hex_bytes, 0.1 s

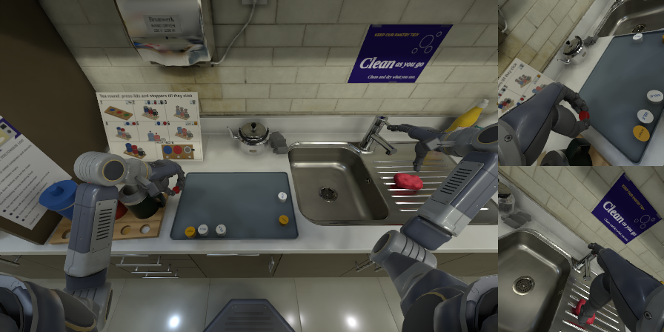R 483 427 428, 0 98 21, -1 -21 98, 96, tips -12 -11 117, 26 138 102, 4 140 113, -16 134 108, -36 121 88. L -233 500 343, 0 100 1, -49 0 -87, 14, tips 16 -30 124, 24 -57 126, 7 -60 125, -11 -42 56, -22 -41 51. Base. Head 0 49. Camera 650, 0 75 66, 100 0 0

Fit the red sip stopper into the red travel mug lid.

8008008008008008000008008008008008008008008008008008008008008008006FD8857C37FD7F876AFFE800800800800800800800800800800800800800800800800800800800800
